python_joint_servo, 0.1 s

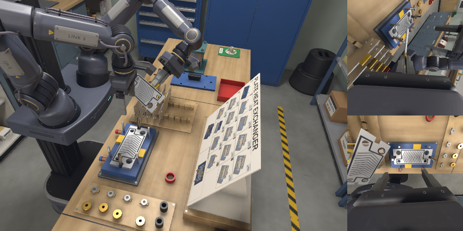R joints 2 11 24 107 -24 73 25, 382 -164 228, 0 0 -100, 9 -100 0, 92. L joints 0 44 21 79 16 81 -20, 436 -11 210, -48 -62 -62, -38 -49 79, 3. Torso joints 482. Base. Camera 668 -753 756, -15 72 -67, 97 24 4
right.servo_j([0.033, 0.190, 0.413, 1.860, -0.418, 1.270, 0.445])
right.gripper.move(0.092)
left.servo_j([0.005, 0.772, 0.372, 1.386, 0.273, 1.414, -0.347])
left.gripper.move(0.003)
torso.move(0.482)
base.move(0.000, 0.000, 0.000)

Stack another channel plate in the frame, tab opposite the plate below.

right.servo_j([-0.009, 0.191, 0.421, 1.832, -0.407, 1.309, 0.565])
left.servo_j([0.126, 0.750, 0.424, 1.546, 0.473, 1.246, -0.382])
left.gripper.move(0.000)
